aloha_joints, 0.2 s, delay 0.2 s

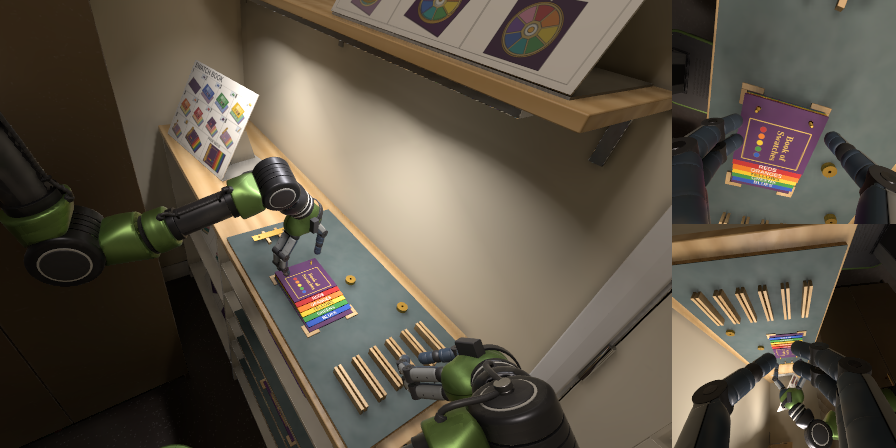R joints 15 10 104 -136 80 3, 560 -181 1053, -3 66 -75, -100 -5 0, 15, tips 0 -16 145, 12 16 147, -12 16 147. L joints -7 3 106 -14 -71 -157, 541 184 955, 0 -2 -100, 97 26 0, 85, tips 0 51 146, 12 -50 147, -12 -50 147. Torso joints 735. Camera 263 -350 1527, 44 66 -61, 87 -48 11
[-0.130, 0.049, 1.851, -0.247, -1.244, -2.747, 0.67, 0.000, 0.051, 0.146, 0.012, -0.050, 0.147, -0.012, -0.050, 0.147, 0.264, 0.172, 1.823, -2.371, 1.389, 0.060, 0.12, 0.000, -0.016, 0.145, 0.012, 0.016, 0.147, -0.012, 0.016, 0.147, 0.735]

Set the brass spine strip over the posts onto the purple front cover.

[-0.094, 0.063, 1.833, -0.448, -1.333, -2.465, 0.37, 0.000, 0.031, 0.129, 0.012, -0.029, 0.130, -0.012, -0.029, 0.130, 0.264, 0.172, 1.822, -2.372, 1.389, 0.060, 0.12, 0.000, -0.017, 0.145, 0.012, 0.016, 0.147, -0.012, 0.016, 0.147, 0.735]
